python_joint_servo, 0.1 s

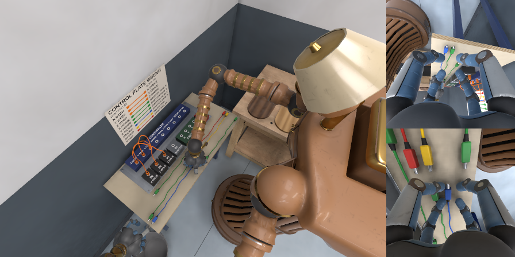R joints 9 88 -118 111 77 -64 -20, 472 98 19, 0 0 -100, -58 81 0, 43, tips 0 -32 179, 31 0 179, 0 31 179, -31 0 179. L joints 96 73 -92 95 102 -85 -127, 515 579 127, 9 -49 -87, 59 72 -35, 44, tips 0 31 179, 32 0 179, 0 -32 179, -31 0 179. Torso joints 394. Base. Camera 230 510 1221, 28 -46 -84, -86 -50 -1
right.servo_j([0.149, 1.543, -2.062, 1.935, 1.347, -1.125, -0.349])
right.gripper.move(0.043)
right.move_thumb(0.000, -0.032, 0.179)
right.move_index(0.031, 0.000, 0.179)
right.move_middle(0.000, 0.031, 0.179)
right.move_ring(-0.031, 0.000, 0.179)
left.servo_j([1.682, 1.274, -1.605, 1.666, 1.787, -1.481, -2.224])
left.gripper.move(0.044)
left.move_thumb(0.000, 0.031, 0.179)
left.move_index(0.032, 0.000, 0.179)
left.move_middle(0.000, -0.032, 0.179)
left.move_ring(-0.031, 0.000, 0.179)
torso.move(0.394)
base.move(0.000, 0.000, 0.000)

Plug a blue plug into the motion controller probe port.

right.servo_j([0.149, 1.543, -2.063, 1.936, 1.347, -1.125, -0.349])
right.gripper.move(0.042)
right.move_thumb(0.000, -0.029, 0.179)
right.move_index(0.029, 0.000, 0.179)
right.move_middle(0.000, 0.029, 0.179)
right.move_ring(-0.029, 0.000, 0.179)
